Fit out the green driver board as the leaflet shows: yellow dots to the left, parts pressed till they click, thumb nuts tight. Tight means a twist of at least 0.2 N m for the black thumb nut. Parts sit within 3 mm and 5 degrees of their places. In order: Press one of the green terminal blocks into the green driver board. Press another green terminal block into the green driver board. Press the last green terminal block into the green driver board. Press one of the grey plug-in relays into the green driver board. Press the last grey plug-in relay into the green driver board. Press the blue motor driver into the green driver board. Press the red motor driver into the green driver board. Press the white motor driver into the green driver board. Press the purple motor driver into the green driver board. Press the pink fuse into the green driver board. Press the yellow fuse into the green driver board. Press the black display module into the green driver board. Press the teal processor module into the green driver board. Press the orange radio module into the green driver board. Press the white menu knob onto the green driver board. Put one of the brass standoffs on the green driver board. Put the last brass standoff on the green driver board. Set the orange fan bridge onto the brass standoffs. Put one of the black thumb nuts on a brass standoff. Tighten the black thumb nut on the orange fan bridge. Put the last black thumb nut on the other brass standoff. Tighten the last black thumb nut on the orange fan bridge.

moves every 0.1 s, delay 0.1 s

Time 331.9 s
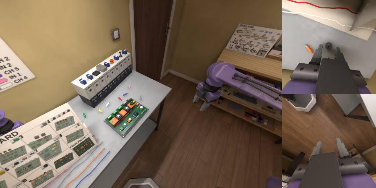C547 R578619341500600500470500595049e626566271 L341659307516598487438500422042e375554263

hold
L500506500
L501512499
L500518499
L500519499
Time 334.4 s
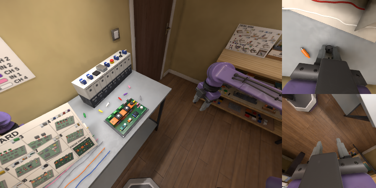C547 R578619341500600500470500595049e626566271 L341667307516598487438500422025e371564259

L501500500e493517483
Le494516486
Le496512488
L499495499
L499488500
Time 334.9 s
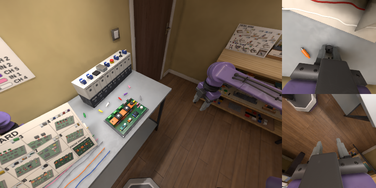C547 R578619341500600500470500595049e626566271 L341667307516598487438500422025e368571251

L503477504501495500500
L507468509501487502500
L514465518501477504500
L521468528500469506500
L526474534500464506500
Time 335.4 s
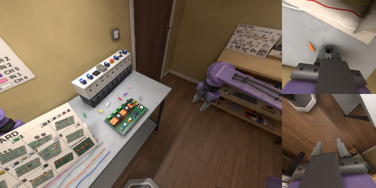C547 R578619341500600500470500595049e626566271 L343657310515598491450500413025e366571244

L529477536499462506500
L530479534499461504500
L531479533499461503500e505484518
L532478532499461503500e507482520
L534477531499462503500
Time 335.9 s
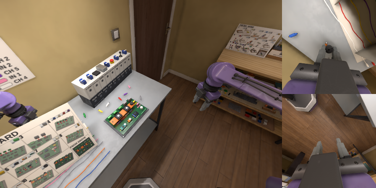C547 R578619341500600500470500595049e626566271 L356646326510599497508496400025e368565249

L535476531498462502500
L535475529498461502500
L534473528497461502500
L533473526497461502500
L533473525496461502500
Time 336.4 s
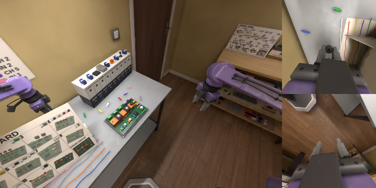C547 R578619341500600500470500595049e626566271 L372634340506600499565495424025e374553261

L534474523496461502500
L535475522496462501500e526479525
L536477520496462500500e526482522
L538481518496461499500e527484521
L540484517496461499500e528485521
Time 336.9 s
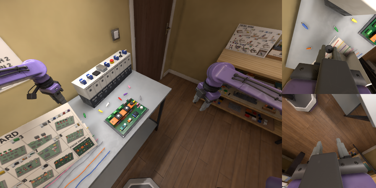C547 R578619341500600500470500595049e626566271 L388622351505600496597494477025e386541273

L543487516495461499500
L544490516494462499500
L545495516494462499500
L546500515494462499500
L546505514495462501500
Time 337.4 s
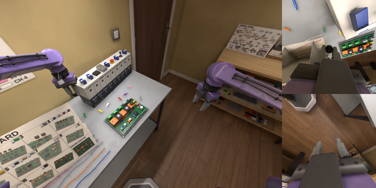C547 R578619341500600500470500595049e626566271 L408617358510599492592494539025e400535283

L545510511496463503500
L542516507497463507500e533497514
L540520502498464510500
L539524496498465513500
L538526489499465514500
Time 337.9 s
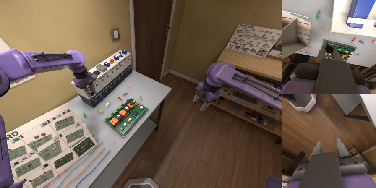C547 R578619341500600500470500595049e626566271 L428622363507599491553504585025e417534291

L538527480499467515500
L538527471501469514500
L536526463503472513500e547488493
L532526458505475511500e544487488
L527527457506479509500e542490487
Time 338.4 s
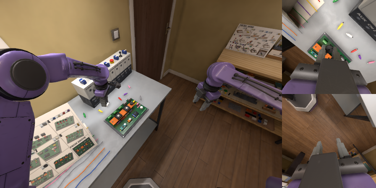C547 R578619341500600500470500595049e626566271 L446635353490599490501510600025e440530292

L521528460506483507500e538495489
L514526470504487505500e524501495
L508522482502490503500e512506501
L503515492501494501500e505506503
L500508497e503503502
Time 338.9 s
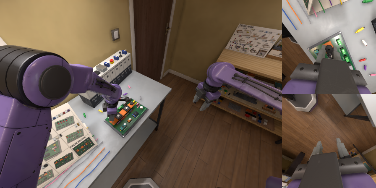C547 R578619341500600500470500595049e626566271 L455647337481598494474501597025e455528289

L500502499e501501501
hold
hold
hold
hold
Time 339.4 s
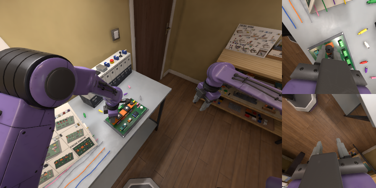C547 R578619341500600500470500595049e626566271 L456649336480598494472500596025e456529289

hold
hold
hold
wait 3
L501502499
L502503499
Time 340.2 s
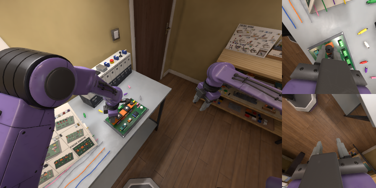C547 R578619341500600500470500595049e626566271 L456649336480598494472500596025e456529289

L501504499
L501504500
L500504500
L500504500
L499505500
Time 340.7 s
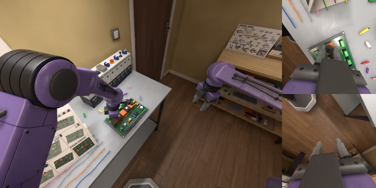C547 R578619341500600500470500595049e626566271 L456651336480598494472500596025e456530289

L500505500
L500505500
L500505500
L500504500
L500503500
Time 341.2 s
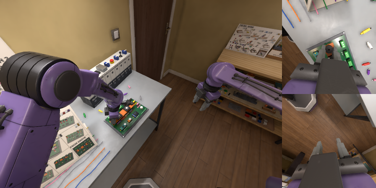C547 R578619341500600500470500595049e626566271 L456653336480598494472500596025e457532290

hold
L500501500
hold
hold
L500501500500500500514
L500501500500500500506
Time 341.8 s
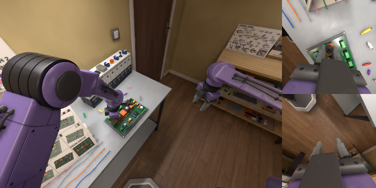C547 R578619341500600500470500595049e626566271 L456654336480598494472500596027e457532291

hold
hold
L500500499502500497500
L500500499503500492500
L499501500504500488500
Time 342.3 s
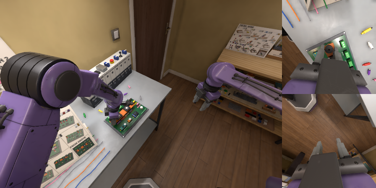C547 R578619341500600500470500595049e626566271 L456654336482598495472500596031e456532291

L498500501504500485500
L498500500504500488500
hold
L501500500501500497500
hold
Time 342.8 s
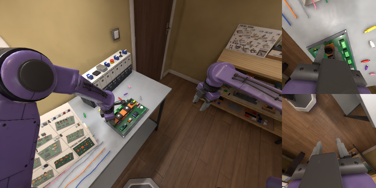C547 R579619341500600500470500595049e626566271 L456654336499600500472499596031e444529291

hold
hold
hold
hold
hold
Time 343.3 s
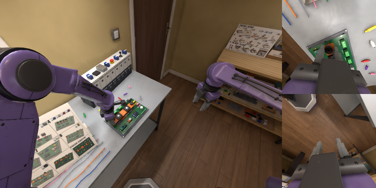C547 R578619341500600500470500595049e626566271 L456654336500600500472500596031e443529291

hold
L500500500500500500469
hold
hold
hold
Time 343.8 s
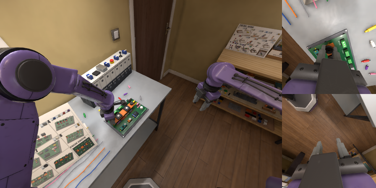C547 R578619341500600500470500595049e626566271 L456654336500600500472500596025e443529291

L499500500500506500500
L499500500500518500500e490501501
L499500500500535500500
L499500500500549500500
L499500500500558500500e473505503
L499500500500562500500
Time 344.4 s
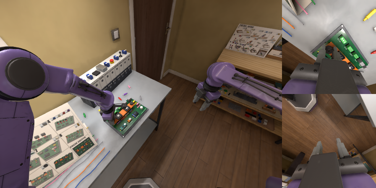C547 R578619341500600500470500595049e626566271 L456654336500600500510500599025e438530292

L499500500500563500500
L499500501500563500500e469511503
L499500501500563500500
L500500501500563500500
L500500501500563500500e470516501
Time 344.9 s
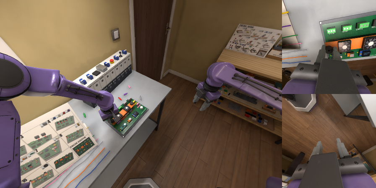C547 R578619341500600500470500595049e626566271 L456654336500600500590500544025e424534294

L500500502500563500500
L501500502500563500500
L501500501500563500500e475519500
L501500501500563500500
L501500501500563500500e478520499
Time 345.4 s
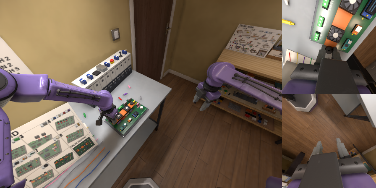C547 R578619341500600500470500595049e626566271 L456654336500600500584500446025e412541294

L502500501500563500500
L502500501500563500500e483519499
L502500501500563500500
L502500500500563500500e485518498
L502500500500563499500
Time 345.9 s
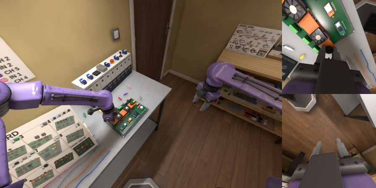C547 R578619341500600500470500595049e626566271 L456654336499600500497500400025e403550293

L502500500500563499500
L502500499500563500500e490516498
L502500499500563500500
L502499499499564500500e491516498
L502499499499564500500
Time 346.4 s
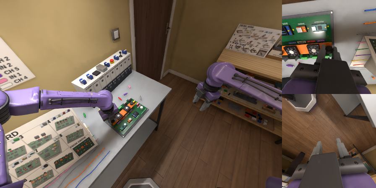C547 R578619341500600500470500595049e626566271 L456654336499600501413500450025e398557292

L501499499499556500500
L501499499500543500500e495509498
L501499499500527500500
hold
hold
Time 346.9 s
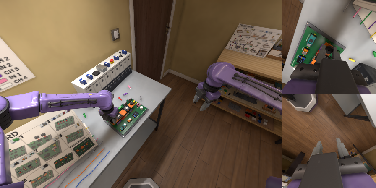C547 R578619341500600500470500595049e626566271 L456654336500600501404500527025e395562291

hold
L500499499500500500515
L500499499500500500506
L500500499500499500500
L500501500499493500500
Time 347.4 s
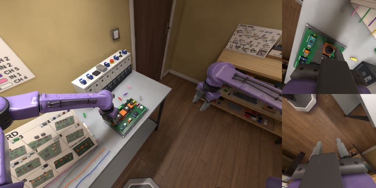C547 R578619341500600500470500595049e626566271 L456654336500600501405500531031e395562291

L500501500500484500500
L500500500500468500500e503494501
L500500499500453500500
L500500499500444500500e506490502
L500500500500442500500
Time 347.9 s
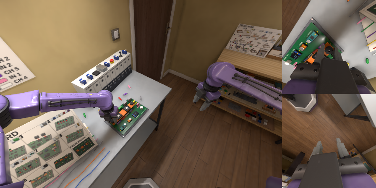C547 R578619341500600500470500595049e626566271 L456654336500600500400500494031e396560291

L500500500500441500500
L500499500500441500500e508487502
L500499500500441500500
L500500500500441500500
L500500500500441500500e512485502
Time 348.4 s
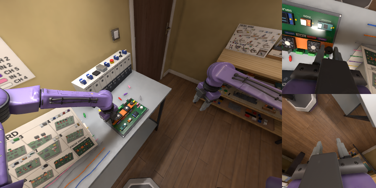C547 R578619341500600500470500595049e626566271 L456654336500600500447500416031e400554292

L500500500500441500500
L500500500500441500500
L500499500500441500500e515484502
L500499500500441500500
L500500500500442500500e515485501
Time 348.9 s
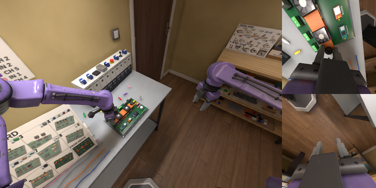C547 R578619341500600500470500595049e626566271 L456654336500600500538500408031e406546293

L500500500500442500500
L500500500500441500500
L500500500500441500500e521484500
L500500500500441500500
L500499500501442500500
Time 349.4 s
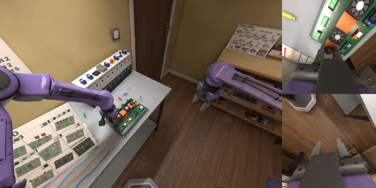C547 R578619341500600500470500595049e626566271 L456654336499600500598501478031e416539294

L500499500501441500500e525486498
L500499500500441499500
L500500499500443499500
L500500500500455500500
L500500500500468500500
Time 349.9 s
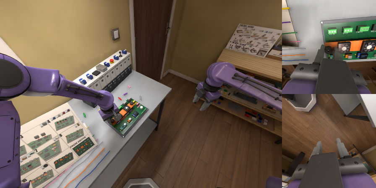C547 R578619341500600500470500595049e626566271 L456654336500600500575500567031e427533293

L500500500500483500500
hold
hold
hold
L500500500500500500470
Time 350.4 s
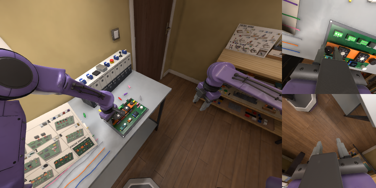C547 R578619341500600500470500595049e626566271 L456654336500600500552500586031e432531293

hold
hold
hold
L500500500500507500500
L500500500500519500500
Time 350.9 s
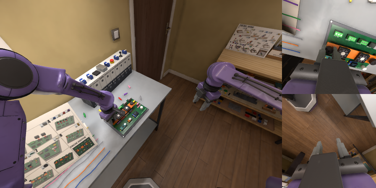C547 R578619341500600500470500595049e626566271 L456654336500600500552500585025e432531293

L500500500500535500500e481506502
L500500500500549500500
L500500500500558500500
L500500500500562500500e470515501
L501500500500563500500
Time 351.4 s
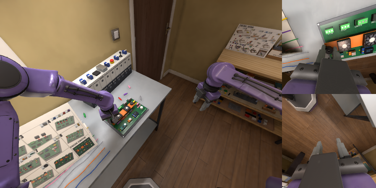C547 R578619341500600500470500595049e626566271 L456654336500600500594500533025e424534294

L501500500500563500500
L501500501500563500500e475519501
L501500501500563500500
L501499500500563500500e476520499
L501499500500563500500
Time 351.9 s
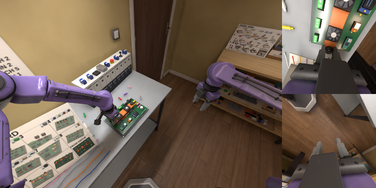C547 R578619341500600500470500595049e626566271 L456654336500600500578500437025e411542294

L501499500500563500500
L501499500500563500500e483520499
L501499500499563500500
L501499500499563500500
L501499500500564500500e488517498
